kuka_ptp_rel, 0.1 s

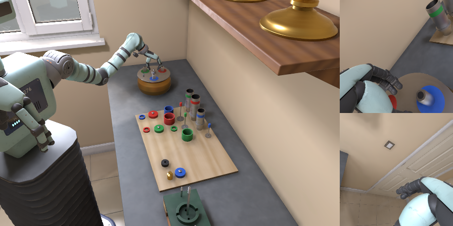R joints 124 67 -70 69 135 -121 72, 496 -260 632, 0 0 -100, 100 0 0, 81, tips 13 -10 103, 18 89 104, 3 90 105. L joints -2 47 75 77 74 -109 0, 178 772 171, 0 2 -100, -86 -51 -1, 39, tips 13 -14 105, 20 -65 105, 6 -65 105. Torso joints 354. Base. Camera 841 -446 920, -33 71 -62, 91 42 0

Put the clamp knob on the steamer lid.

R: PTP_REL {A1 0.04, A2 0.00, A3 -0.02, A4 0.04, A5 0.02, A6 -0.02, A7 0.05}
L: PTP_REL {A1 -0.06, A2 -2.25, A3 -1.90, A4 4.97, A5 1.16, A6 -1.77, A7 3.43}
L: GRIP(39.3)
L: SET_thumb({thumb_x 0.1, thumb_y 1.1, thumb_z 0.0})
L: SET_index({index_x 0.0, index_y -1.0, index_z 0.0})
